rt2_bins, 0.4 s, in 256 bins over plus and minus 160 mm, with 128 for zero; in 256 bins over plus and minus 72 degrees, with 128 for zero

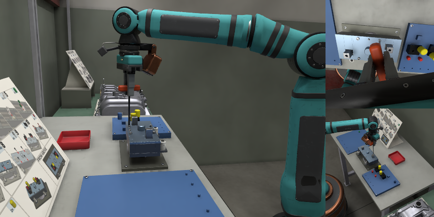R 623 -91 1092, -1 0 -100, 55 -84 0, 17. Camera 450 753 1241, 7 -97 -23, -100 -8 3

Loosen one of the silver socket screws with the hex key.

0 128 127 124 128 128 128 255
